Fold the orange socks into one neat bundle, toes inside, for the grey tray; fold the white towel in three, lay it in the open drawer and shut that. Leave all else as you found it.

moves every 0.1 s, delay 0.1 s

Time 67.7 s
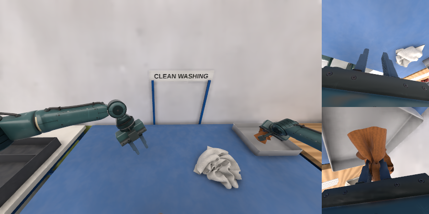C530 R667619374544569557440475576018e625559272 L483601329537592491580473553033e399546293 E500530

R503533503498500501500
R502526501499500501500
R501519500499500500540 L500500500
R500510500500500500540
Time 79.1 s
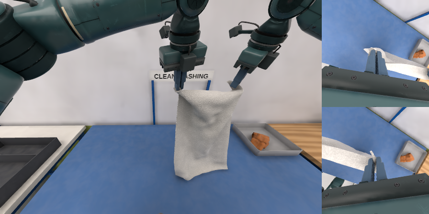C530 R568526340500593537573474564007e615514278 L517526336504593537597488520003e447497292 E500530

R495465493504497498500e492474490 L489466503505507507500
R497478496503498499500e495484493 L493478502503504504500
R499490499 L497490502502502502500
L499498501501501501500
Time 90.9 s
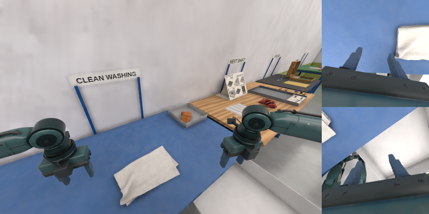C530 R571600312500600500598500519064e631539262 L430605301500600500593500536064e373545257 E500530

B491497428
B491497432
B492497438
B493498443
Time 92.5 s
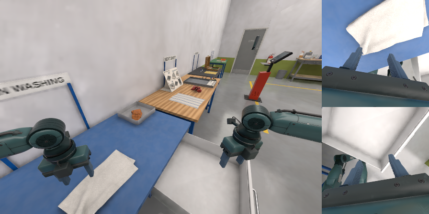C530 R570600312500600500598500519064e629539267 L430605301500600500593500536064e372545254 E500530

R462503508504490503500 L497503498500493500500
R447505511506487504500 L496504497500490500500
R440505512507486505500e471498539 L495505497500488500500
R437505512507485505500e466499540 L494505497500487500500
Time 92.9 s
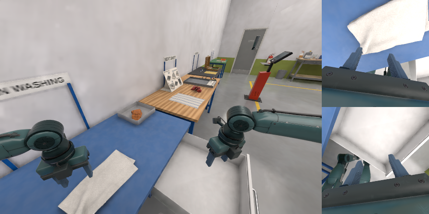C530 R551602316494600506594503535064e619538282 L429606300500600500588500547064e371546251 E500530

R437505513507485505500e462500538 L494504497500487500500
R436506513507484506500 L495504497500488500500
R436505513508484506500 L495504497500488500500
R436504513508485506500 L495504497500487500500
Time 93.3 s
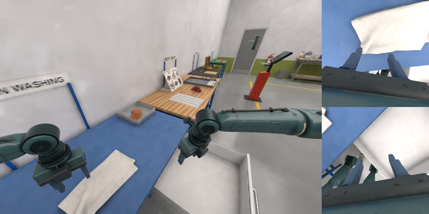C530 R523604321484598514583505556064e601540298 L426608299500600500577500564064e370546248 E500530

R436505513507485505500e455506524 L495505497500488500500
R436505514507484505500e452506521 L495505497500488500500
R436505514508484506500e454509516 L495504497500487500500
R438506513508485506500e454511512 L495505497500488500500e499502496
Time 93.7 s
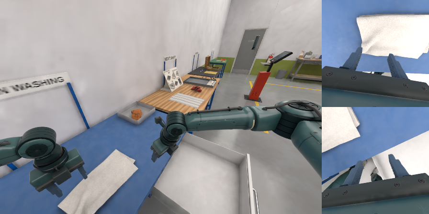C530 R495607327473594519566504575064e580544307 L424611298500600500563500577064e370547245 E500530

R439509513507486505500e452513509 L496507496499490500500e499501497
R440509513506489504500 L496507498500491500500e500498496
R446515512504493503500 L497512499500494500500e500502497
R452518511 L499515499
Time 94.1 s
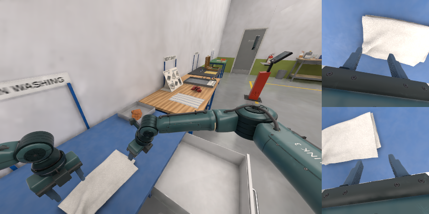C530 R471610332464591521552501585064e564547309 L422613296500600500552500586064e369546244 E500530

R456520510501499501500 L500516500500499500500
R459520510 L500516500
R469516508 L500512500
R480510505 L500508500
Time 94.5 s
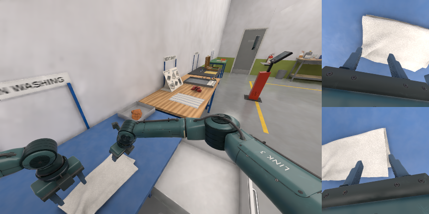C530 R449619336462590521549501587064e540557306 L422620296500600500549500587064e370548245 E500530

R492505503
hold
L500500500
hold
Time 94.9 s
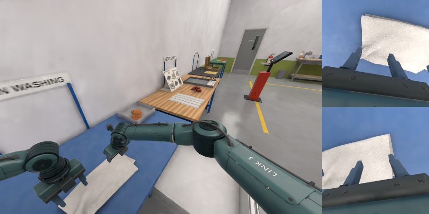C530 R445621337462590522550500587064e537558305 L422622296500600500550500587064e370548245 E500530

R500501501 L500501500
R500506502 L500506500
R500513502501499501500 L500513500
R500522503502499502500e499509498 L500522500500499500500
R500529504501499502500 L500529500501498500500
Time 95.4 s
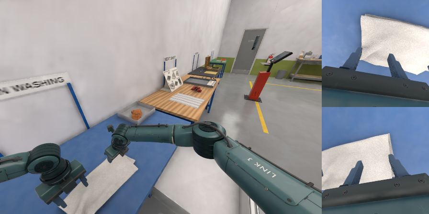C530 R445624337461589522549500587064e537559304 L422625296500600500550500587064e370548246 E500530

R499529503 L501531499
R500525501 L500527500
R500518500501500500500 L500519500
R500511500 L500511500
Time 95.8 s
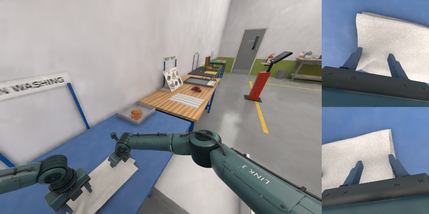C530 R445637339459589522548500588064e535567302 L422639296500600500548500588064e371552251 E500530

L500505500
R501501500
hold
hold
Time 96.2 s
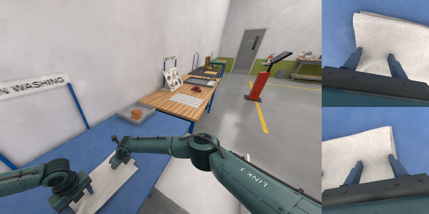C530 R445639339459588523548499588064e535568301 L422641296500600501548500588064e371552251 E500530

R500501500
R499502500 L500501500
R498503501 L500503500
R498503501
R498503500 L500503500
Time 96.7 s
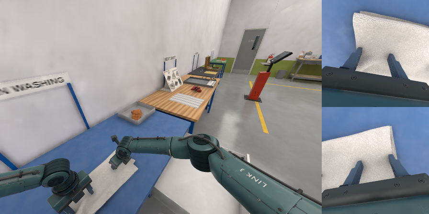C530 R445640339459588523548499588064e534568301 L422641296500600501548500588064e371553251 E500530

R498503500
R499503501
R499503501 L500503500
R499503500500500500492 L500503500500500499492
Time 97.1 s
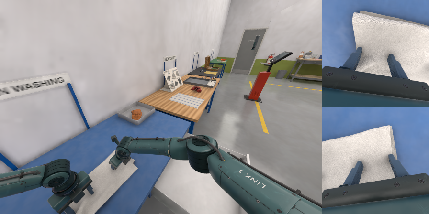C530 R445640339459588523548499588064e533569301 L422641296500600501548500588064e371553252 E500530

R499503499 L500503501
R498504499500500500490 L501503502499500500490
R498504499 L501503502499500500495
R499504499500500500494 L500503502500500500497
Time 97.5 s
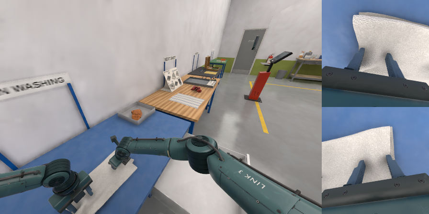C530 R444640339459588523548500588051e533569300 L423642297500600500548500588050e371553253 E500530

R499504498 L500503502
R499504498500500499494 L501503503500500500490
R498504497 L501504503
R499505498500500500494 L500504502499500500490
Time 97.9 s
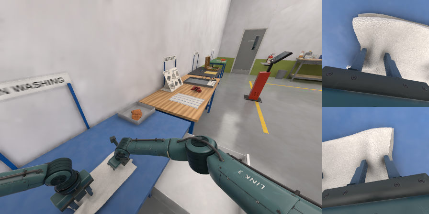C530 R443640338459588523548499588041e532569300 L423642298500600501548499588042e372553254 E500530

R499505498499500500500 L501503503
R500505499499501499494 L500503502500500500495
R499505498 L500503502
R499505499500500499492 L500504502499499500492
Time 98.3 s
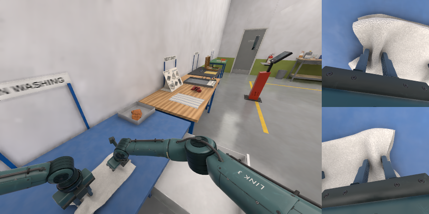C530 R442641337458588523548500588031e532569300 L424642299500600501549499587031e372554254 E500530

R499505498 L501504503
R500505499500500500492 L500504502499500500492
R499505498 L500504502
R499505499500500499490 L500504501500500500490
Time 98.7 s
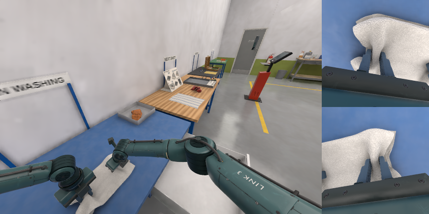C530 R442641336458588523548500588020e532569300 L424641301500600501548499588021e372554256 E500530

R499505498500500499490 L501504502500500500490
R500506498 L501504501
R499506498 L501504501
R499505497 L500504502
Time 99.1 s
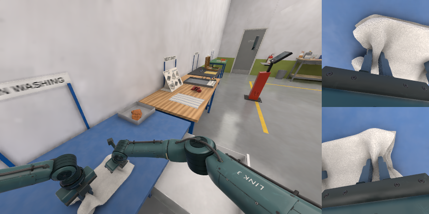C530 R441641335458588524548499588016e532569300 L425641301500600501548499588016e373554256 E500530

R499505497499500499490 L500504501499500500490
hold
R499505498499500500495 L500504500500500499494
hold
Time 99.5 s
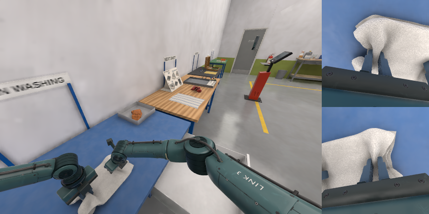C530 R441641335459588524548499588013e532569300 L425641302500600500548500588014e373554257 E500530

R500505499
hold
hold
R503500499499500499500 L503499501
R507494500 L507493502
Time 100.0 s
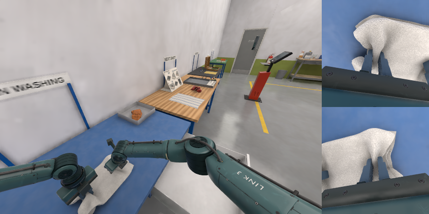C530 R442640334459588523548499588013e532569300 L425641302500600500548500588014e373554257 E500530

R514483503499500500504 L514483503500500500500
R521474504 L519473504
R527472505500500500500 L526472506
R534477507e534481513 L532476507
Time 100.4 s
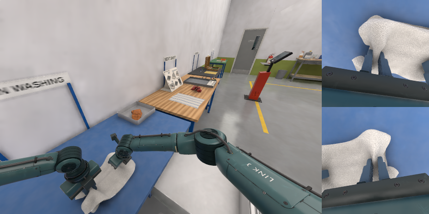C530 R450631336459588523548500588014e543563305 L434631303500600500548500588014e375553261 E500530

R542483509 L540483509
R549488509 L547488510e525503542
R553491510 L550491510e532502545
R553492511 L550492511
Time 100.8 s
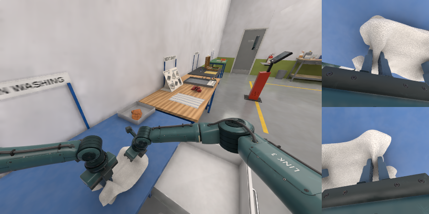C530 R471624340459588523548500588014e563557308 L454625307500600500548500588014e385554279 E500530

R553493510 L551493511
R553493510 L551493511
R554495510e543492490 L551495510501500500500
R553498510500501499500 L551498510502501499500e546501529
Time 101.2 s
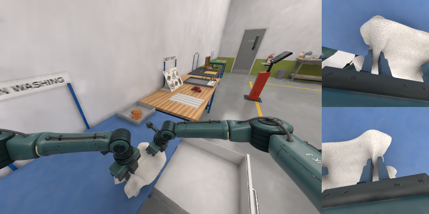C530 R494621344459588523548500588014e585554305 L477622312500600500548500588014e404557295 E500530

R552504509501502499500 L551503510503502498500
R553509508502502499500 L551508509504502498500
R554512508502503499500 L551512509504503497500
R554513508502503498500e533500479 L552513509505503497500
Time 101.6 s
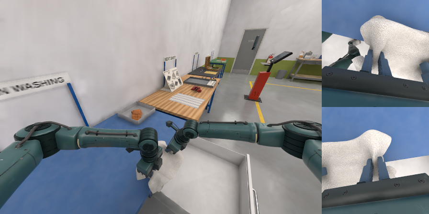C530 R515624347460588526550498586014e598554299 L497624316502600504550496586014e419559303 E500530

R553513508502503498500e528500480 L551513510505503497500
R553512508503503498500e526501479 L551513509505504497500
R551512508503503499500e524500479 L549513509505504497500
R548512507502504499500 L546512509505503497500
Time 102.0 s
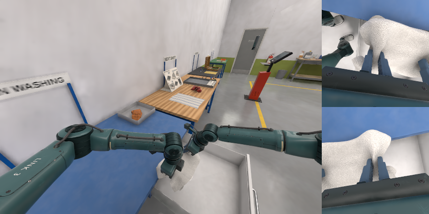C530 R538629351464588531554493584013e611555290 L520630320506599510554488583014e439563306 E500530

R536509506 L535509507504502497500
R523505504501502499500 L522506505503502498500
R510502502 L509503503
L502501501e501498500
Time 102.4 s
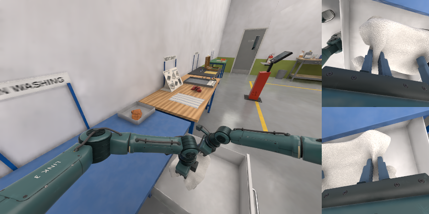C530 R552632353465588533557491582013e618555283 L533633322509599514556483581014e454567305 E500530

R501500500 Le499497501
hold
hold
hold
hold
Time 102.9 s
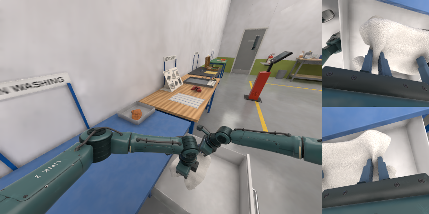C530 R553632353466588533557491582013e618555283 L533633322509599514556483581014e454566306 E500530

hold
L499500501501500499500
hold
L500500500501501500500
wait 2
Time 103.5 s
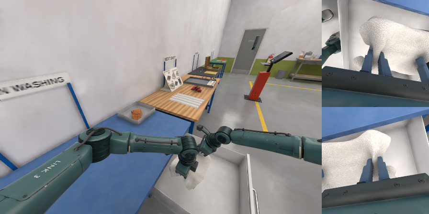C530 R553632353466588533557491582013e618555283 L533633322509598515556482581014e454566306 E500530

L500500500500500500500
hold
R500504500 L500504499
R500510500 L501511499
R501521500 L501522500
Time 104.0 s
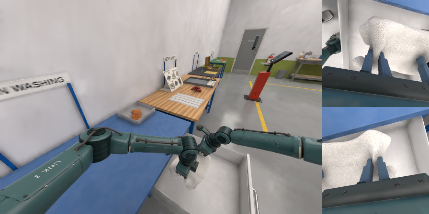C530 R553634353466588533557491582013e617556284 L533634322509598515556482581014e454567305 E500530

R502533500 L502533499
R502540500 L503540499e508518492
R503543499 L503543499e510519490
R503543499 L503543499e511521489
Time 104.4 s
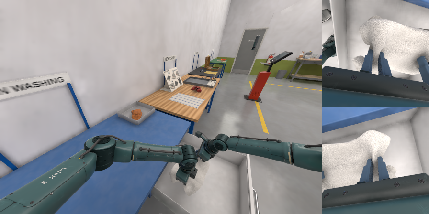C530 R553646353465588533557492582013e615562285 L534647322509598515556483581014e457573303 E500530

R503543500 L503543498e512521487
R504538502 L504538501e513519487
R505532503 L505532503e515516487
R507527505 L506527504
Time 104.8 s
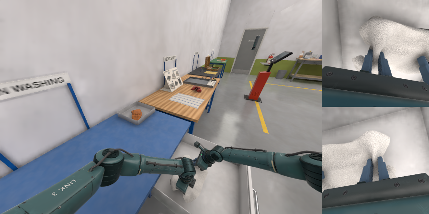C530 R555667353465588533557491582013e607574286 L536667322509598515556483581014e465584296 E500530

R508522506 L508522506
R508518507 L508518506
R508516507501500500510 L507516505501500499510
R507512507 L504511503
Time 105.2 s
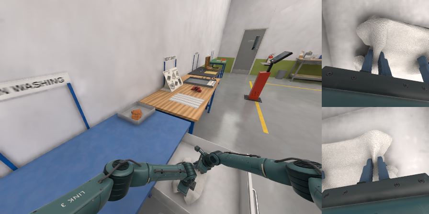C530 R558676356465588533557491582013e603581286 L539677324509598515556483581016e473588290 E500530

R506508506500500499512 L502506500500500500500
R505503506 L499502498
R504501506500500500512 L498500496500500500515
R504500506 L497500495
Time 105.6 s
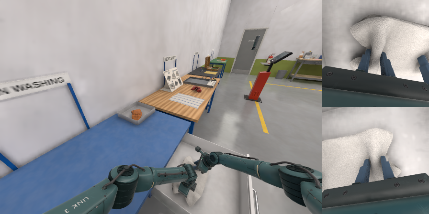C530 R561679359466588533556491582032e600584286 L539679324509598515556483581029e473589289 E500530

R504500506500500500515 L497499495500500500518
R504500506 L496499496
R503501506500500500512 L497499496500500500512
R502500505 L498500496
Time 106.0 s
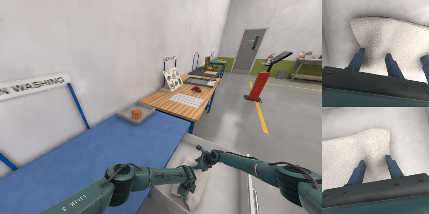C530 R562679361465588533556491582055e599585286 L538679322509598515556482581056e470589290 E500530

R502500503 L498500497
hold
hold
hold
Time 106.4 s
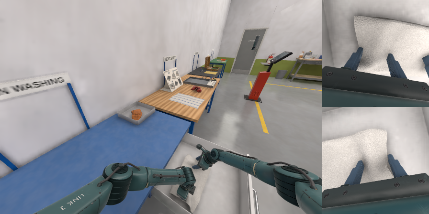C530 R563679362465588533556491582060e598585286 L537679321509598515556482581060e469589291 E500530

R500494501 L501493500
R500485501 L500485500e494491509
R501474501e517477503 L499474500e490485514
R501465499 L499465500e487482516
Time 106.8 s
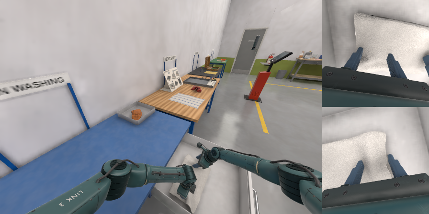C530 R563672362465588533556491582060e602580287 L537672321509598515556482581060e466586294 E500530

R503459497 L496459499e483480517
R507458494500500500460 L491456498e479478517
R513458489500500500460 L483453497e473476517
R518459483499500500460 L477452495e468475516
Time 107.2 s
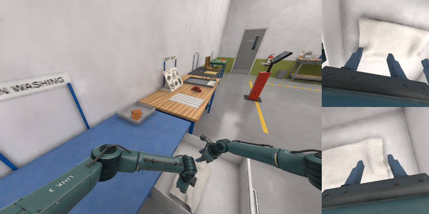C530 R566654360466588534557490582050e614566284 L533653320510598515556482581060e456576302 E500530

R522461480499500500460 L472453494e465475513
R525464479499500500460 L468455493499501501500e463474510
R530472476499499500500 L461460490498504502500
R534482473498499499500 L455467487497507503500
